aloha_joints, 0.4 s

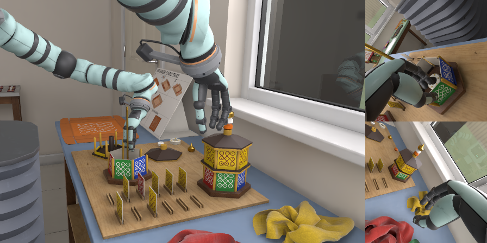R joints 66 95 -68 124 89 -49 42, 452 -290 270, 0 0 -100, 90 43 0, 23, tips 13 21 105, 18 57 105, 3 57 105. L joints 52 45 -55 80 130 -94 -62, 438 158 88, 0 -1 -100, 56 83 -1, 18, tips 12 -24 104, 18 -54 105, 4 -55 105. Torso joints 275. Base. Camera 172 -770 415, 41 88 -25, 91 -42 3
[0.905, 0.780, -0.968, 1.400, 2.277, -1.642, -1.089, 0.22, 0.012, -0.024, 0.104, 0.018, -0.054, 0.105, 0.004, -0.055, 0.105, 1.159, 1.652, -1.178, 2.159, 1.558, -0.857, 0.732, 0.29, 0.013, 0.021, 0.105, 0.018, 0.057, 0.105, 0.003, 0.057, 0.105, 0.275, 0.000, 0.000, 0.000]

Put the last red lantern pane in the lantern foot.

[0.949, 0.847, -0.926, 1.506, 2.163, -1.408, -0.747, 0.28, 0.013, -0.022, 0.104, 0.018, -0.057, 0.105, 0.004, -0.057, 0.105, 1.159, 1.652, -1.178, 2.158, 1.558, -0.857, 0.731, 0.29, 0.013, 0.021, 0.104, 0.018, 0.058, 0.105, 0.003, 0.058, 0.105, 0.275, 0.000, 0.000, 0.000]
